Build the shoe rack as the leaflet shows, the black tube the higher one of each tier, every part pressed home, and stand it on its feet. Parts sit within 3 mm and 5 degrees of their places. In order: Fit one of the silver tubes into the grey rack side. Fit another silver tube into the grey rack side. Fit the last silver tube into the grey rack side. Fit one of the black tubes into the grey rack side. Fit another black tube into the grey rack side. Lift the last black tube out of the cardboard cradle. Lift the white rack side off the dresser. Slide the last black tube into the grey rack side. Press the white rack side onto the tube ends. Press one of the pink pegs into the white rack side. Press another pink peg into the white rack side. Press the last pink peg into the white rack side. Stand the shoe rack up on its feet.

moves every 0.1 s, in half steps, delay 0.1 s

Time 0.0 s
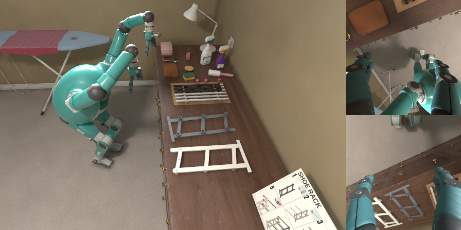C546 R448708519499600500526500596126t500425646i512574647m488574647e409678463 L465695610501600500474500404126t500575645i512426647m488426647e414674650

hold
R500496500 L500496500
R498488500e515506499 L498488500e496488499
R498476501e522506501 L498478501e494476499
R500468500e520496503 L498468500e492464498
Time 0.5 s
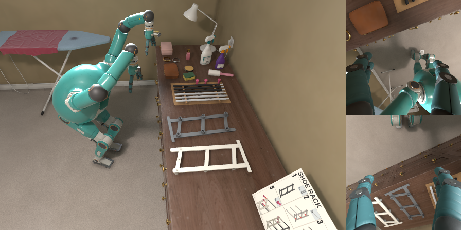C546 R448705519499600500526500596126t500425646i512574647m488574647e412679463 L465692610501600500474500404126t500575645i512426647m488426647e414671650

R500460500e509478506 L500458500e493456496
R498450501e498460508 L500450500500500498500e492452492
R498446500499500498500e493456511 L498446501e492452490
R500450500e492456506 L498450501e492454490
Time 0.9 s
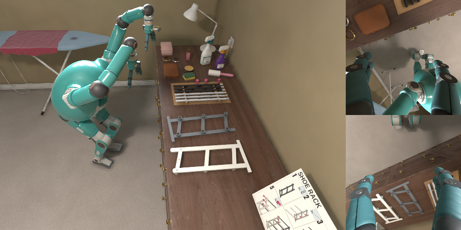C546 R448694520500600500526500596126t500425646i512574647m488574647e412672465 L465682611502600500474501403126t500575645i512426647m488426647e412661648

R500458500500500500500e493458504 L500456500e493456494
R500460500e493458504 L500460500e493456496
R500456500e493456504 L500456500e493454496
R498456501e493456504 L500456500e493454496
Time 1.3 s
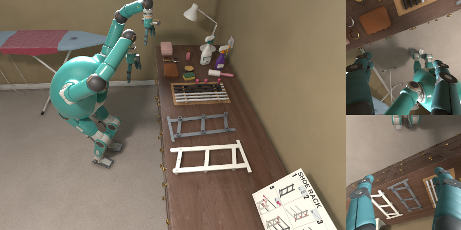C546 R448685520500600500526500596126t500425646i512574647m488574647e411662466 L464672611502600500474501403126t500575645i512426647m488426647e411651647

R498454501e491456504 L500456500498500500500e493454496
R500454500500500498500e490454506 L498456500e492456498
R500454500e490454506 L498454501500500498500e494456499
R498460500e493458504 L498458501e496456501
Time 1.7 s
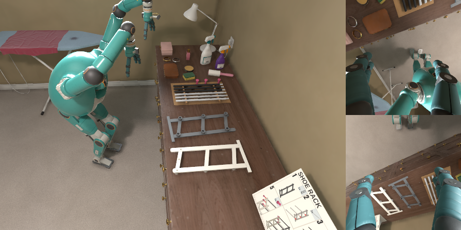C546 R448674520501600500526500596126t500425646i512574647m488574647e408652467 L464662611502600500474500404126t500575645i512426647m488426647e409641646

R498458500e490456506 L498456500e496456499
R498456500e490456508 L500458500e496456499
R500456500e490456508 L500458500e496456499
R500458500e488456507 L500458502e496456501
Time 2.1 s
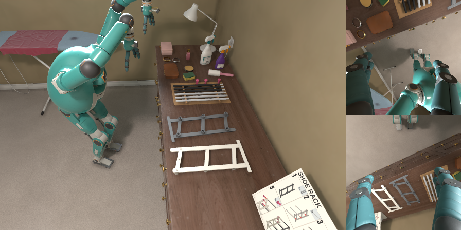C546 R447665520501600500526500596126t500425646i512574647m488574647e406643468 L464652611503600500474501404126t500575645i512426647m488426647e408632646

R500458500498500500500e487456509 L500458500e498458501
R500460500e485458511 L500462500e501462502
R502468500500500500500e485464511 L502468500e503468503
R504482499501500502500e484470508 L506482499500500502500e506474501
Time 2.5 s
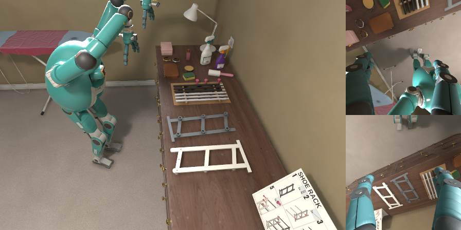C546 R447656520501600500526500596126t500425646i512574647m488574647e403633471 L464643611503600500474501404126t500575645i512426647m488426647e409623646

R507494498e490482508 L509494498e508486500
R509504498500500502500 L509504498500500502500e510502500
R507510498 L506508499
R500496500500500500500
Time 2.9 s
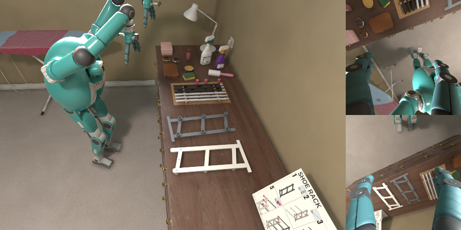C546 R449657519498600500526501596126t500425646i512574647m488574647e403632472 L466644610500600500474500404126t500575645i512426647m488426647e411622646

hold
hold
hold
hold
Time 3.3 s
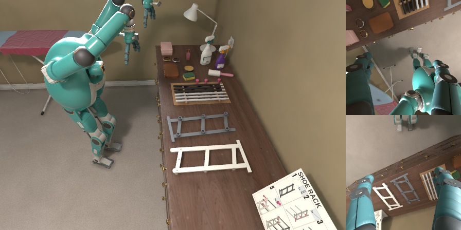C546 R448656519499600500526500596126t500425646i512574647m488574647e402632472 L465643610501600500474500404126t500575645i512426647m488426647e410622646

hold
hold
hold
hold
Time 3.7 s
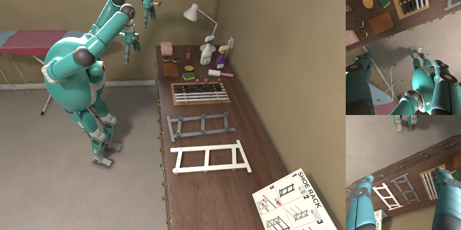C546 R448656519499600500526500596126t500425646i512574647m488574647e402632472 L465643610501600500474500404126t500575645i512426647m488426647e410622646

B500500499
B503500494
B508500484
R502500499 B514500472
B519500461
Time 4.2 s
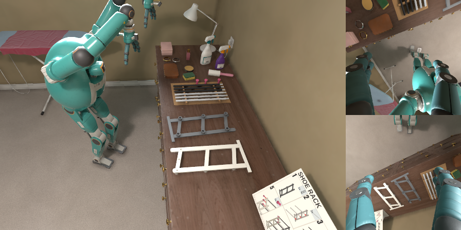C546 R449656516499600500529500596126t500425646i512574647m488574647e401632469 L468643606501600500471500404126t500575645i512426647m488426647e417622642

B524500451
B527500443
B530500436
B533499430
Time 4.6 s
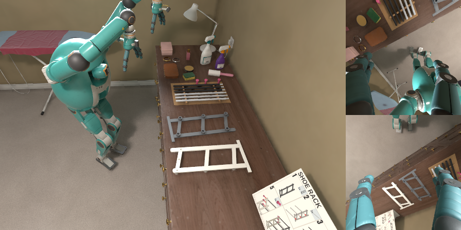C546 R452656497499600500544500590126t500425646i512574647m488574647e396632457 L485643583501600500456500410126t500575645i512426647m488426647e442622625

B536499426
B537499423
B538499422
B537498422
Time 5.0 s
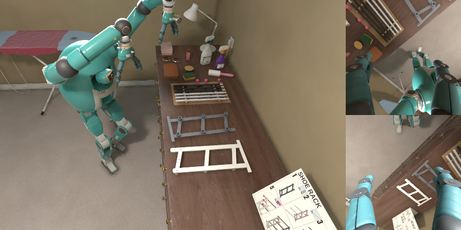C546 R450656469499600500563500577126t500425646i512574647m488574647e387632443 L502643546501600500437500423126t500575645i512426647m488426647e470622596

B536498425
B534499428
B531500435
B528500442
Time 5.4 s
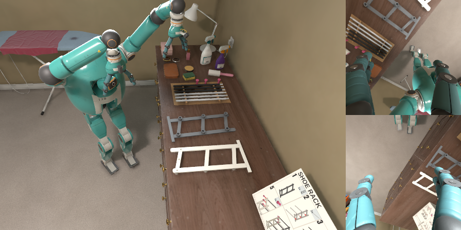C546 R441656443499600501579500561126t500425646i512574647m488574647e375632432 L510643505501600500421500439126t500575645i512426647m488426647e489622563

B524500449
B519500459
B515500469
B510500479
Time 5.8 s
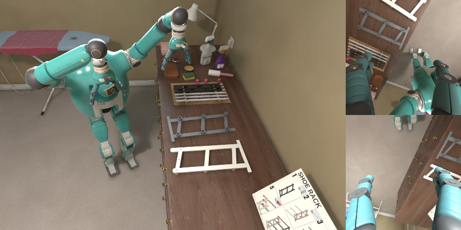C546 R433656427499600501587500549126t500425646i512574647m488574647e366632427 L510643479501600499413500451126t500575645i512426647m488426647e497622542

B504500490
hold
hold
hold
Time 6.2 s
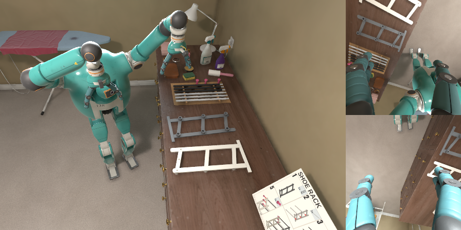C546 R431656425499600501588500547126t500425646i512574647m488574647e365632426 L509643475501600499412500453126t500575645i512426647m488426647e497622539

hold
hold
hold
hold
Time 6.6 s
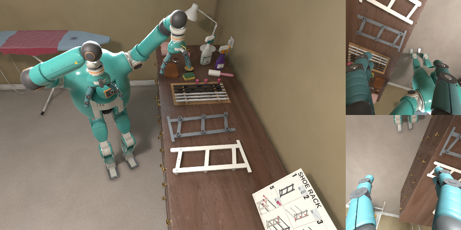C546 R431656425499600501588500547126t500425646i512574647m488574647e365632426 L509643475501600499412500453126t500575645i512426647m488426647e497622539

R482512498497500495500e467498490 Lt500497500i500503500m500503500
R463526491494500490500e432494483 Lt500489500i500511500m500511500
R442534486493500488500e401496482 Lt500488500i500512500m500512500
R428538484493502486500e391502484 Lt500489500i500511500m500511500
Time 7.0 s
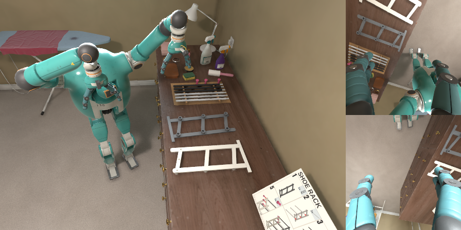C546 R426660424504600498588498547126t500425646i512574647m488574647e352631424 L509643475501600499412500453118t500568646i512433647m488433647e497622539

R416542480497502489500e384518484 Lt500492500i500511500m500511500
R408538471498502493500 Lt500494500i500511500m500511500
R403534468498502493500 Lt500495500i500511500m500511500
R401542466499502494500 Lt500494500i500511500m500511500
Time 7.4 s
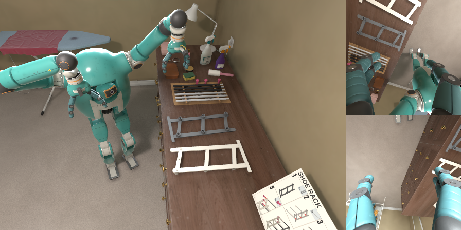C546 R408668419511599494589493546126t500425646i512574647m488574647e327636422 L509643475501600499412500453094t500558646i512447647m488447647e497622539

R403542466502502492500 Lt500493500i500511500m500511500
R407544467504502493500 Lt500492500i500511500m500511500
R410544466503500495500e403532534 L500500500t500492500i500511500m500511500
R414542465 Lt500491500i500512500m500512500
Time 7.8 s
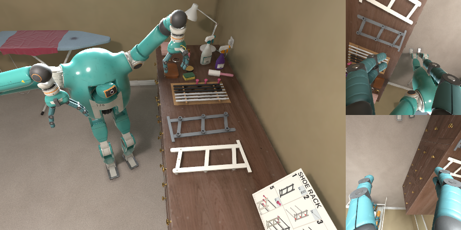C546 R387678412517598495589487544126t500425646i512574647m488574647e304645427 L509643475501600499412500453074t500550646i512459647m488459647e497622539

R422536465504500501500 Lt500491500i500512500m500512500
R434528467 Lt500491500i500512500m500512500
R449520473 Lt500490500i500512500m500512500
R465514483501500502500 Lt500489500i500506500m500506500
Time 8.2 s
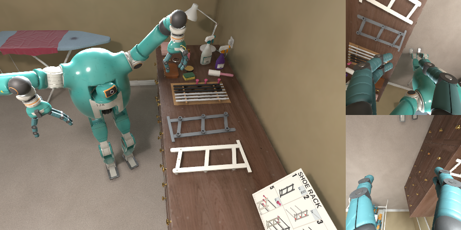C546 R371685405518598497588485544126t500425646i512574647m488574647e293649433 L509643475501600499412500453050t500540646i512473647m488473647e497622539

R482508491 Lt500488500i500506500m500506500
Lt500487500
Lt500495499i500506499m500506499
Lt500484494i500514495m500514495
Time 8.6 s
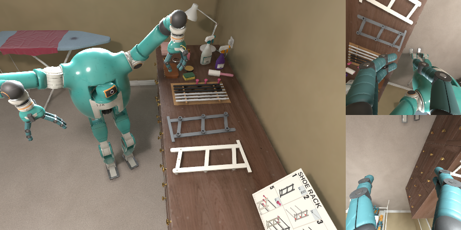C546 R367686403517599498589486544126t500425646i512574647m488574647e291650434 L509643475501600499412500453029t500526646i512480647m488480647e497622539

Lt500495499i500502499m500502499
L502500500500498500500t500498501i500496501m500496501
L507500504500494500500
L515500508499488498500
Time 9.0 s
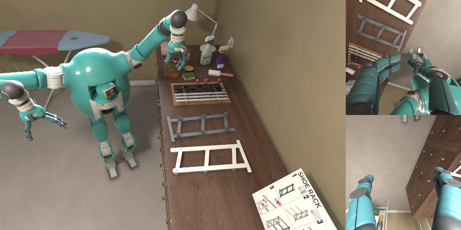C546 R367686403517599498589486544126t500425646i512574647m488574647e291650434 L509643475501600499412500452020t500520645i512483646m488483646e497622540

L520500511499480498500t500501500
L527500515497472497500
L536498519497466497500
L541500525497460497500e501500523
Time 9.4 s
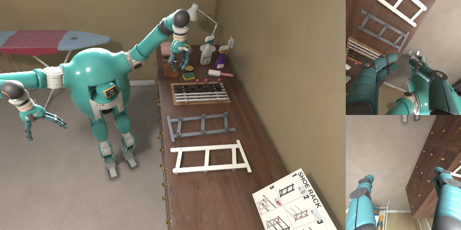C546 R367686403517599498589486544126t500425646i512574647m488574647e292650434 L515643478503600497422500438024t500521645i512480647m488480647e499622543

L548502530495454497500e502500527
L553504536493448496500e505502532
L560504541493442496500e506504532
L565506547493438496500e508504535
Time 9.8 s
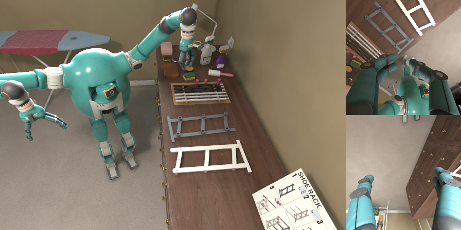C546 R367686403517599498589486544126t500425646i512574647m488574647e292650433 L526644484506600494449498414024t500521645i512480647m488480647e500623549

L568512552492434498500e510508535
L571518556492428500500e509510537
L575524564492424500500e511514538
L576526568492422500500e511516540
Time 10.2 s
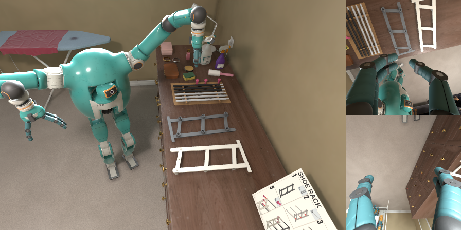C546 R367687403517599498589486544126t500425646i512574647m488574647e292650434 L541647496510599492499492400024t500521645i512480647m488480647e502625557

L575538572493420502500e513520538
L573544573493418504500e513522538
L570552575493416504500e515526539
L568562574493414504500e518530537
